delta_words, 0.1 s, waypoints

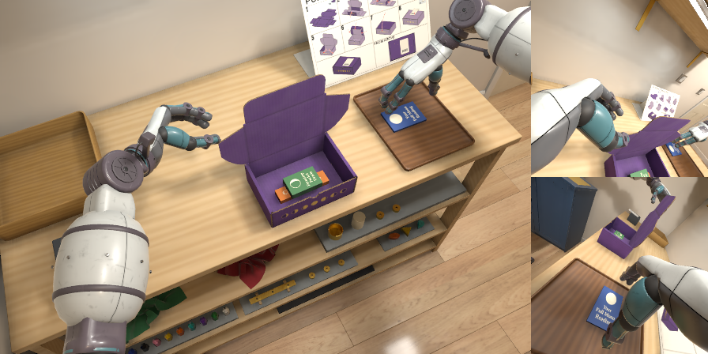R 349 926 834, -2 100 1, -93 -1 -38, 119, tips 21 -13 152, 30 129 154, 6 129 155. L -164 758 615, 80 50 33, 39 -2 -92, 40, tips 21 -28 153, 30 -88 155, 6 -88 155. Base. Camera 1808, -4 84 54, 100 5 0

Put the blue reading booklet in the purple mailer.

R right 0 close 30t500500500i492501499m502427455 L right 1 up 1 close 1t500500500i500500500m500501500 B500500500
